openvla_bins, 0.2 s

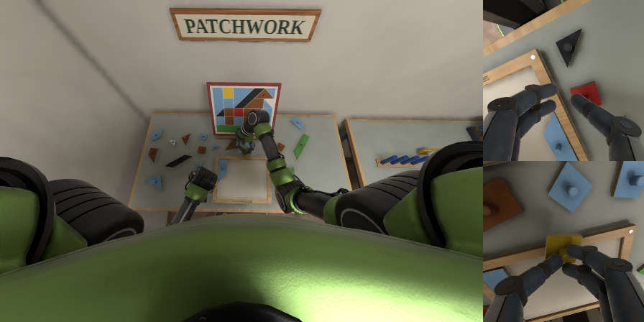R 25 -57 881, 11 57 82, 99 5 -16, 0, tips 0 -9 145, 12 12 147, -12 5 145. L -174 130 814, 10 42 90, -87 -41 29, 16, tips 0 17 145, 12 -16 146, -12 -16 147. Base. Head -2 69. Camera 1674, 0 -36 -93

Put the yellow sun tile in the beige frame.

94 150 122 131 121 94 0 128 128 128 128 128 128 128 128 128 117 148 125 128 134 142 31 128 128 128 128 128 128 128 128 128 128 128 128 128 128
